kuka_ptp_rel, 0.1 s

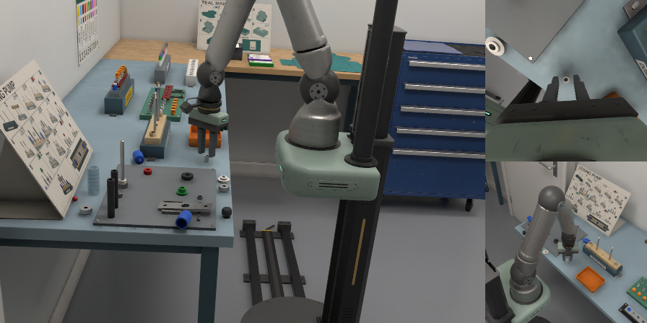R joints 12 19 19 142 -17 20 -29, 348 29 26, 0 0 -100, 77 -64 0, 29. Torso joints 544. Base. Camera 348 1527 598, -7 -93 -37, -100 4 7

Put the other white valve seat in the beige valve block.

PTP_REL {A1 -0.31, A2 0.36, A3 -0.32, A4 0.02, A5 -0.36, A6 -0.38, A7 0.35}
